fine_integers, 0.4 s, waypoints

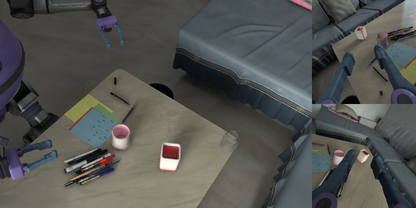R 458 -37 314, 40 91 -11, 91 -37 17, 32. L 268 500 270, 83 -47 -28, -50 -86 -3, 42. Camera 945 -284 1194, -30 53 -79, 81 58 8
45792,-3729,31369,-15375,-12129,-15487,3175,26815,49987,27004,22248,-6294,16762,4213

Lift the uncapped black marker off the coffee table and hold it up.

44316,3181,28133,-13516,-16738,-16294,3175,27239,46482,16043,26669,-2877,13735,4213
